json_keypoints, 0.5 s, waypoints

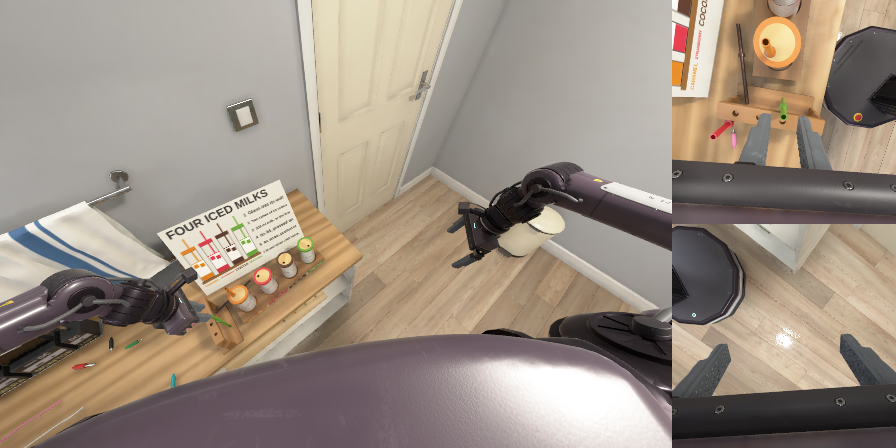R 386 -419 250, 9 25 -96, 94 -34 0, 110. L 339 314 200, 12 -17 -98, -83 -56 -1, 26. Base. Camera 124 -14 832, 57 -10 -82, -18 -98 0
{"right": {"points": [375.3, -448.7, 366.2, 324.9, -396.6, 250.6, 446.9, -441.3, 250.3]}, "left": {"points": [324.8, 334.4, 317.2, 320.5, 301.6, 199.6, 358.4, 327.2, 199.9]}, "base": [0.0, 0.0, 0.000]}

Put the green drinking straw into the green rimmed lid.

{"right": {"points": [376.0, -448.7, 366.0, 325.4, -396.5, 250.5, 447.5, -441.3, 250.0]}, "left": {"points": [330.3, 331.0, 250.8, 324.6, 297.4, 133.5, 362.5, 323.0, 133.2]}}
